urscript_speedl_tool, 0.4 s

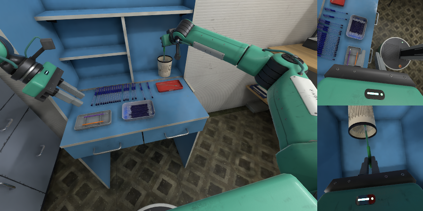R 37 269 777, -33 51 80, -91 5 -41, 9. L -261 283 321, 54 83 14, 26 0 -97, 30. Base. Camera 499, 0 70 72, 100 0 0

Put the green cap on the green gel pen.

speedl(in_tool([0.084, 0.024, 0.123, 0.05, 0.35, -0.07]), a=5) # right
rq_move(255) # right
speedl(in_tool([0.000, 0.000, 0.000, 0.00, 0.00, 0.00]), a=5) # left
rq_move(186) # left
set_base([0.000, 0.000, 0.000])
